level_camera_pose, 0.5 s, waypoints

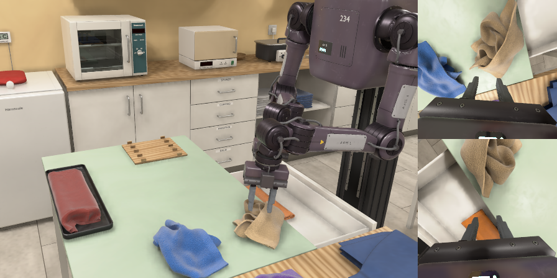R 199 598 1168, -9 100 -4, -100 -9 3, 40. L 150 571 934, -8 100 -4, 100 8 -2, 40. Base. Camera 1482, 1 38 93, 100 -2 0
R550649542491600496400491503040 L538643484492600496600508498040 B500500500

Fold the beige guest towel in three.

R548649539492600496401492507040 L532642479492600496600508494040 B500499500
